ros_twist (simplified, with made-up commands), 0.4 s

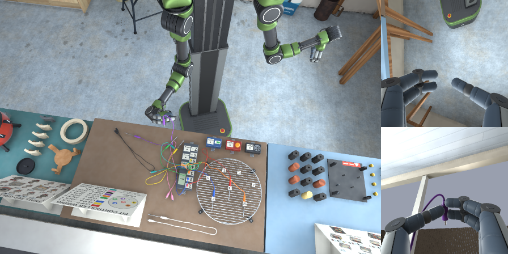R 452 -372 1317, 58 -6 81, -16 -99 4, 2, tips 0 -9 126, 12 9 130, -12 11 130. L 99 663 1090, 24 -18 -96, -91 30 -28, 23, tips 0 21 129, 12 -20 131, -12 -19 131. Base. Camera 988 -344 2389, -40 8 -91, 20 98 0

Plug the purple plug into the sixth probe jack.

right_twist: {linear: {x: 0.047, y: 0.089, z: -0.245}, angular: {x: 0.28, y: 0.65, z: 0.00}}
right_gripper: {position: 0.000}
right_thumb: {thumb_x: 0.000, thumb_y: 0.000, thumb_z: 0.000}
right_index: {index_x: 0.000, index_y: 0.000, index_z: 0.000}
right_middle: {middle_x: 0.000, middle_y: 0.000, middle_z: 0.000}
left_twist: {linear: {x: -0.001, y: 0.001, z: 0.000}, angular: {x: 0.00, y: 0.00, z: 0.00}}
left_gripper: {position: 0.023}
left_thumb: {thumb_x: 0.000, thumb_y: 0.000, thumb_z: 0.000}
left_index: {index_x: 0.000, index_y: 0.000, index_z: 0.000}
left_middle: {middle_x: 0.000, middle_y: 0.000, middle_z: 0.000}
cmd_vel: {linear: {x: 0.000, y: 0.000}, angular: {z: 0.000}}
